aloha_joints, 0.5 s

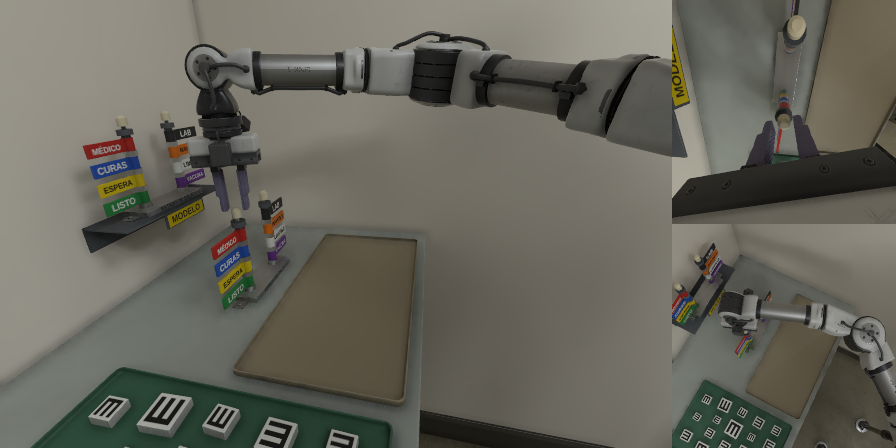R joints 9 99 -91 66 -81 93 91, 821 259 197, -1 0 -100, -56 -83 0, 27. Torso joints 657. Camera 256 467 381, 73 -57 -38, -63 -78 -5
[0.162, 1.736, -1.586, 1.149, -1.406, 1.624, 1.586, 0.24, 0.657]

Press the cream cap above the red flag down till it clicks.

[0.161, 1.749, -1.583, 1.148, -1.405, 1.632, 1.588, 0.00, 0.657]
